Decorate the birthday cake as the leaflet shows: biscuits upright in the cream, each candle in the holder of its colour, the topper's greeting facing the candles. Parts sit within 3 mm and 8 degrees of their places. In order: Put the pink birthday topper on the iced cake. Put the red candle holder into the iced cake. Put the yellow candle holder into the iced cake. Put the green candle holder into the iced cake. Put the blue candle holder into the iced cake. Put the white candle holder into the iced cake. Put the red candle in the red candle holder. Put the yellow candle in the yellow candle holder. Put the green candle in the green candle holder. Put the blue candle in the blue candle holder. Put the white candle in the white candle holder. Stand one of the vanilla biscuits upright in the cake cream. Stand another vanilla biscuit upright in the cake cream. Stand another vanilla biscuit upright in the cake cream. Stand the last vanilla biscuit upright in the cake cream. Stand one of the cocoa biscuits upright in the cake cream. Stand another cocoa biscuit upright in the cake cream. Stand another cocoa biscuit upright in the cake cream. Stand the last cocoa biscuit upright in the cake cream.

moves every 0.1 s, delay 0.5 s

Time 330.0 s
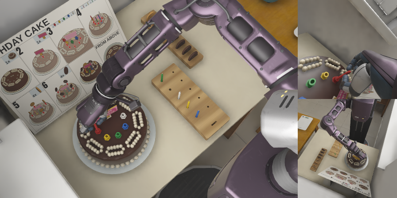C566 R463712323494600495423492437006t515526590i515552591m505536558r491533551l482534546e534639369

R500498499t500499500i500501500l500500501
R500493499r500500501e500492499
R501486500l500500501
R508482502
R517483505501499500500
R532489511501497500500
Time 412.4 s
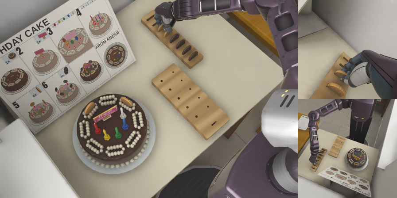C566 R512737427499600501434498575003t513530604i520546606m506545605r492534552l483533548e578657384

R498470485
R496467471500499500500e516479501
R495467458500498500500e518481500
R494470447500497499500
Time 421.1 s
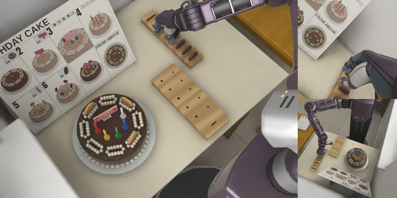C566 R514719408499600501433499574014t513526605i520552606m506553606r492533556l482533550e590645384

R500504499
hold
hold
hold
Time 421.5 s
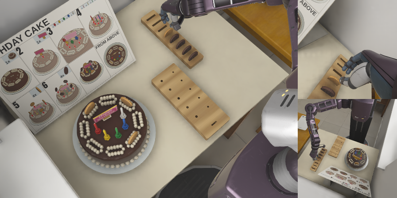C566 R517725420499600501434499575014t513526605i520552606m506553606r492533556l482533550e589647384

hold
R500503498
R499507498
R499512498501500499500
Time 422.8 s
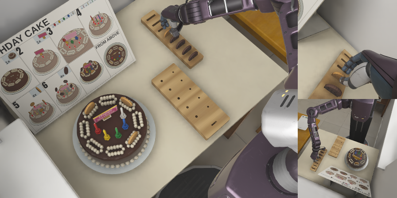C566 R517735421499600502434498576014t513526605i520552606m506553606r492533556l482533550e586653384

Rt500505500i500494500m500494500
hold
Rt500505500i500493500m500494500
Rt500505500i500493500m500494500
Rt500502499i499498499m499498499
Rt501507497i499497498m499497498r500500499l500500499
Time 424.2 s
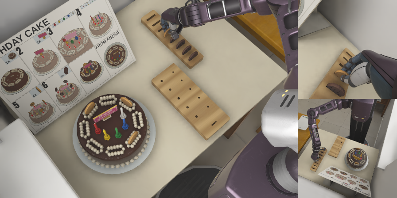C566 R517738421499600502434498576003t513531604i520546606m505546606r492533553l482533548e585655384

R500492499
R500484498r500501499l500501499e503488501
R497475492500499500500
R493468484500498500500
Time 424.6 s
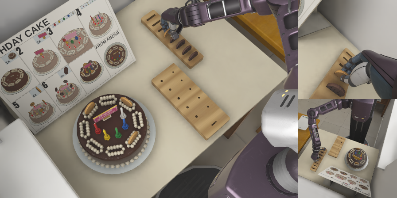C566 R517738421499600502434498576003t513531605i521546605m506546605r492533551l483533546e585655384

R486465471500492500500
R480464461500486500500r499501499
R476467452500481500500
R474469449499478500500
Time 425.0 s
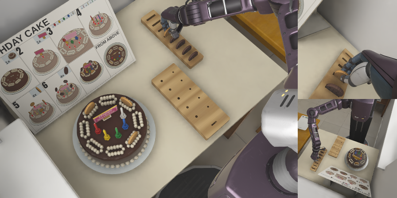C566 R517735421499600502434498575003t513531605i521546605m506546605r492533550l482533545e586653384

R474471448499475500500e491479500
R473472447499473500500
R473474446500471500500e486484500
R472475446500470500500e484488500
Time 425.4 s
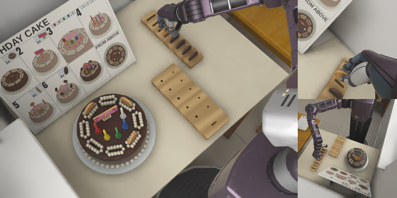C566 R513723413499600502428498569003t513531605i521546605m506546605r492534549l482534544e588647384

R472476445500469500500
R472477445499468500500
R472478445499468500500
R472479445499468500500
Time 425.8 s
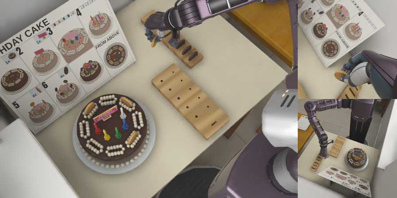C566 R502711391498600501409498541003t513531605i521546605m506546605r491535548l482534544e585638384

R472480444500468500500
R471482443500468500500e460492492
R471485443500469500500e457498490
R471487443499470500500e457504489
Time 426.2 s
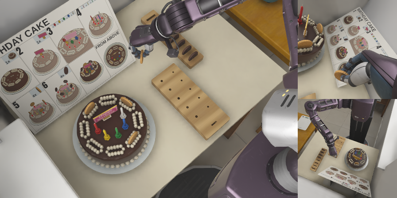C566 R492702371498600501400498502003t513531605i521546605m506546605r491535548l482534544e576633384

R471491443499472500500
R471495443500474500500
R472503442500476500500
R473510444500478500500e453518476
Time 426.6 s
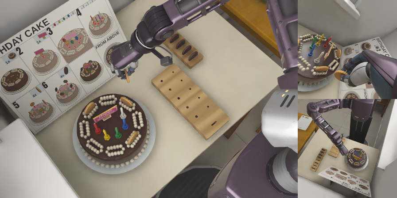C566 R482695351498600500408499462003t513531605i521546605m506546605r491535548l482534544e561629381

R476522451499483501500e457522475
R481532461500488501500
R488536475500493501500
R494532487
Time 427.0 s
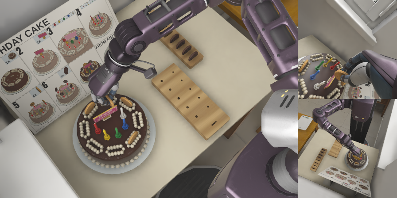C566 R472692330499600499427499432003t513531605i521546605m506546605r491535548l482534544e543634374

R498523495
R500514498
R501506499
hold
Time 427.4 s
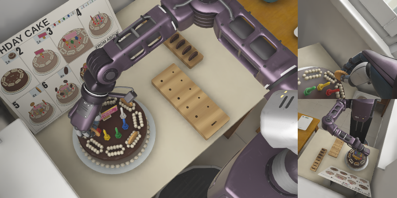C566 R463701313499600499443499418003t513531605i521546605m506546605r491535548l482534544e529643366

hold
hold
R500502500500502500500
R500504500500503500500
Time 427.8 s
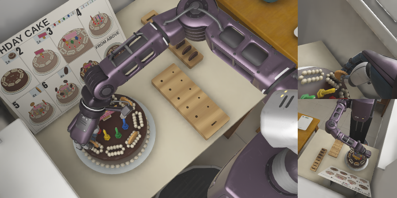C566 R462709311499600498444498417003t513531605i521546605m506546605r491535548l482534544e528647365

R501506500
R501506499
R501507499
R500508499
R500508499
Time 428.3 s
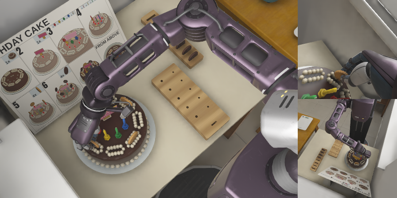C566 R462710311499600498444498417003t513531605i521546605m506546605r491535548l482534544e528647365

R500507499
R500504499
R500502499
hold
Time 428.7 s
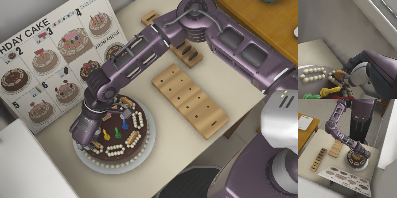C566 R463712311499600498442498419003t513531605i521546605m506546605r491535548l482534544e528648365

hold
Rt501505499i499498500m500498499
Rt501500500i500500501m500499500
Rt500498500i500502500m500502500
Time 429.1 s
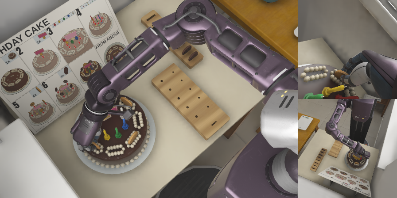C566 R462715311499600498442498419003t513531605i521546605m506546605r491535548l482534544e528650365

Rt500496500i500504499m500504500
Rt500496500i500506500m500505500
Ri500505500m500505500r500500501l500500501
Rt500499500m500503500r500498502l500499503
Rr501498503
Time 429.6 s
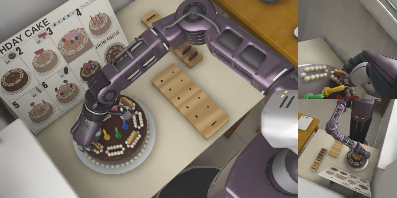C566 R462715311499600498442498419004t513530605i521547606m506547606r491535548l482534544e528650365

Rr500500504l500500503
hold
Rm500499500r500501503
Rr500500502l500500501
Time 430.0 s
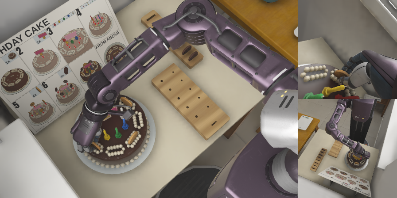C566 R462715311499600498442498419013t513526605i521552606m506552606r491535549l482534544e528650365

hold
R500498499r500500501
R500493499l501500501
R501485500500501500500e500487501
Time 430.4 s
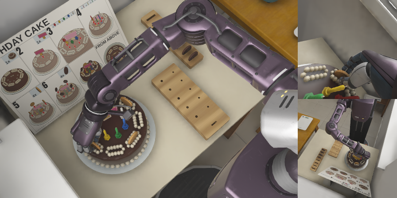C566 R462715311499600498442498419014t513526605i520552606m506553606r492534553l481534548e528650365

R503473503500502500500
R506464509500504500500l500499501
R513463520500509500500
R520467532500514500500e533467521
R526478543500519500500e541469523
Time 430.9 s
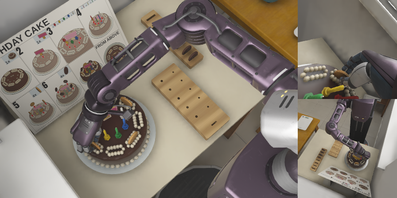C566 R462714311499600498442498419014t513526605i520553606m506552606r492534555l482534549e528650365

R530487549500523500500e546473522
R531496551500526500500e546479519
R531502551500527499500e545481515
R531506550500529499500
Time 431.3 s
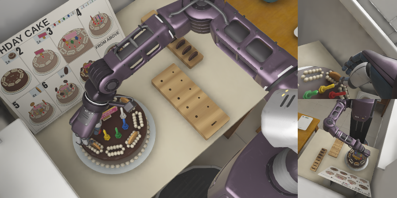C566 R464703315499600498437498422014t513526605i520553606m506552606r492534555l482533550e532641368

R530509549500530499500
R530511548500531500500
R529513548500531500500
R529514548500531500500
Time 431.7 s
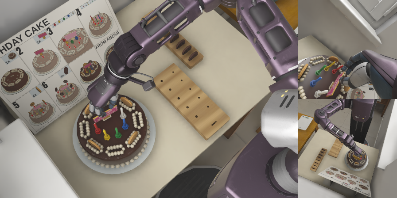C566 R474697332498600499418497442014t513526605i520553606m506552606r492534555l482533550e548631376

R528515548501531499500
R528516548501531499500
R528517547501530499500
R529518548500530500500e527516500
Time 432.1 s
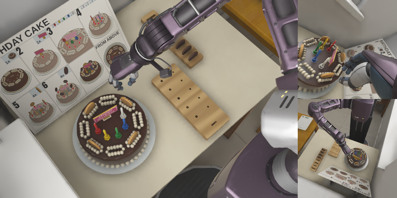C566 R486700352498600499403498477014t513526605i520553606m506552606r492534555l482533550e565628381

R530519549500530500500
R530519549501528500500
R530520548501526499500
R529520549501523499500
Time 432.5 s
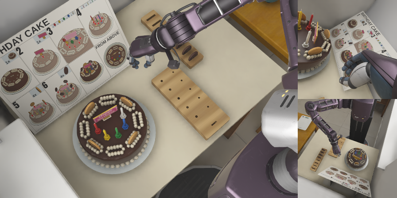C566 R496705370498600500401498516014t513526605i520553606m506552606r492534555l482533550e580636384

R528520548500521500500e512509498
R526519544500515500500e509506498
R524518539501510500500
R517516528
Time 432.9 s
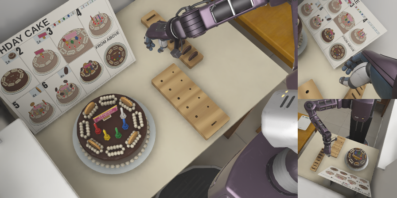C566 R507713389498600500414498552014t513526605i520553606m506552606r492534555l482533550e590642384

R511514517
R505510507
R502508502500500500500
hold
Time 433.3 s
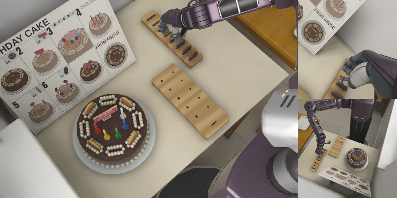C566 R518720407499600501431499573014t513526605i520553606m506552606r492534555l482533550e594646384

R499501499
hold
hold
R499503499
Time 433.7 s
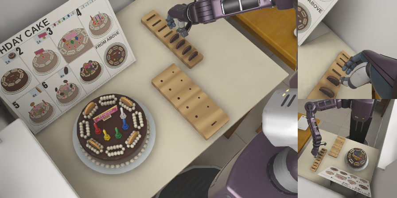C566 R523726415499600501434498575014t513526605i520553606m506552606r492534555l482533550e595648383

R499507498
R499512498
R499514498
R500517499
R500517499
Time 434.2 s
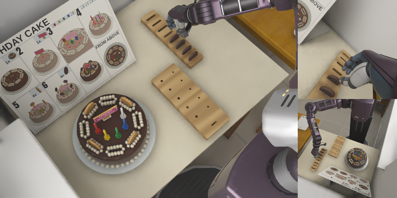C566 R523727415499600501434498575014t513526605i520553606m506552606r492534555l482533550e595649384

R500515499
R500511499
R500506499
hold
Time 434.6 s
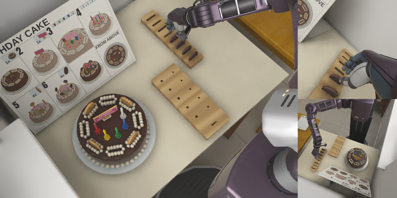C566 R522731415499600501434498575014t513526605i520553606m506552606r492534555l482533550e594651384

hold
hold
Rt500506500i499494500m500494500
hold
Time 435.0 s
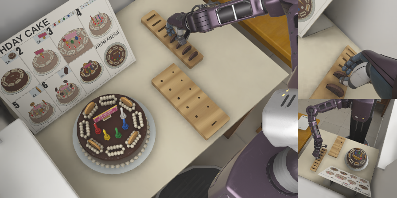C566 R522737415499600501434498575014t513526605i520553606m506552606r492534555l482533550e592654384

Rt500506500i500494500m499494500
Rt500506500i500494500m499494500
Rt500504499i500498499m500498499
Rt500509496i499496497m500496497r500500498l501500498
Rt501510496i499497498
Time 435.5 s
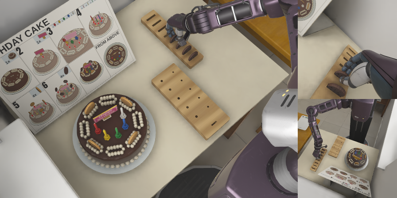C566 R522737415499600501434498575008t513528605i520550606m506549606r492534555l482533550e592655384

Rt501512497i499495499m499494498r500500497l501500498
Rt501511497l500500498
R500498499i499494498r500500498l500500498
R500493499
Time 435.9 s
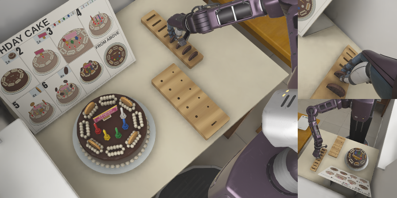C566 R522737415499600501434498575003t513530605i520546606m506546606r492534555l482533550e592655384

R499484499m500494497r500500498l500500498e502489501
R497472495500499500500
R494462491500498500500
R486456480500494500500r500501498l500501499
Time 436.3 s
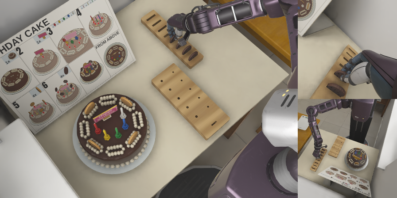C566 R522737415499600501434498575002t513531605i520546606m505546606r492534552l482533547e592655384

R478454471500491499500
R471458462500487499500e493479501
R467463457500486500500e486480502
R465469453500484500500
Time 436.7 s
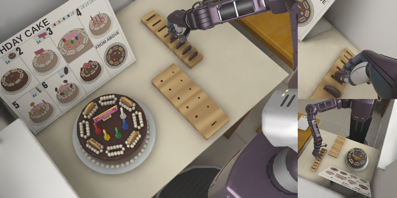C566 R521729414498600501434498575002t513531605i521546606m505546606r492534550l482533545e594650384

R464473452500483500500
R463477451500482500500
R463479451500481500500e469485500
R462481450499481500500
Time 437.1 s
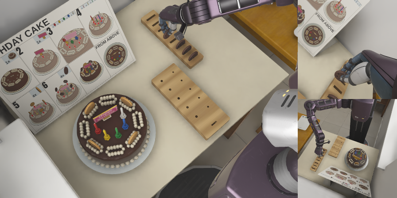C566 R514715404499600501425498566002t513531605i521546606m505546606r492535549l482534545e594644384

R462482449499480500500
R461484449500480500500
R462486449500480500500e458488493
R462489448500481500500e456487490
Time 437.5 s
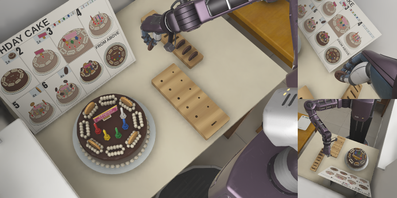C566 R500705386498600501413498549002t513531605i521546606m505546606r492535549l482534544e586638384

R461490447500482500500
R461494447500483500500
R461496448499483500500
R461501448499484500500e453501479
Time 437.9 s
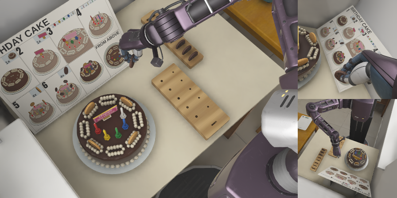C566 R487699367499600501403498525002t513531605i521546606m505546606r492535549l482534544e572633383

R461505449500486501500e452504475
R464515451500489501500e454511474
R469523457500491501500
R479528470
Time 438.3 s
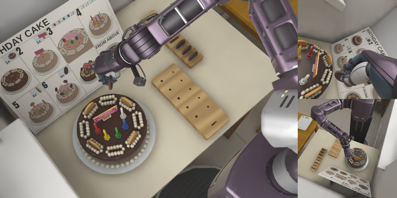C566 R472696348499600501400499502002t513531605i521546606m505546606r492535549l482534544e554629379

R488528483
R496522493
R499514498
R500507499
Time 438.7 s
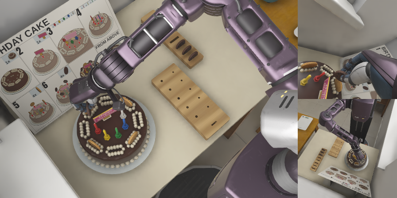C566 R458699330499600500401499484002t513531605i521546606m505546606r492535549l482534544e537631370

hold
Rt502511496r500501499l500501499
hold
hold
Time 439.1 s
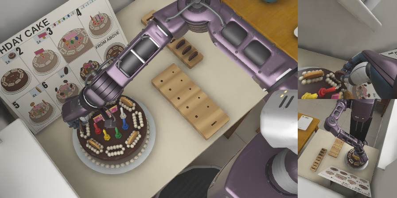C566 R454708323499600500402499481002t513531605i521546606m505546606r492535549l482534544e528639364

R502501499500500501500
R502503499500500502500
R502505499
R501506499
